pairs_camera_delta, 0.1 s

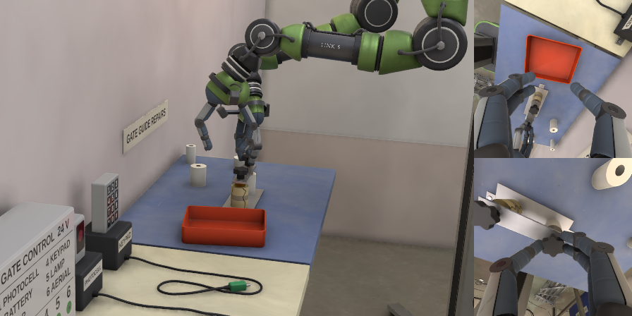R 28 -3 1951, -5 96 28, -34 -28 90, 25, tips 0 -22 145, 12 19 146, -12 20 147. L -24 -30 1658, -4 96 28, -99 -2 -10, 55, tips 0 36 145, 12 -35 147, -12 -35 147. Base. Camera 633, 4 -96 -27

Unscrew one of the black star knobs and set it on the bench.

R: position x=+2 y=+0 z=+1 rotation rx=+1.4 ry=-32.3 rz=-9.9 grip=-15 thumb thumb_x=+0 thumb_y=+30 thumb_z=-15 index index_x=+0 index_y=-23 index_z=-9 middle middle_x=+0 middle_y=-26 middle_z=-11 | L: grip=+1 thumb thumb_x=+0 thumb_y=+0 thumb_z=+0 index index_x=+0 index_y=+0 index_z=+1 middle middle_x=+0 middle_y=+0 middle_z=+1 | base forward=+0 left=+0 turn_left=+0.0
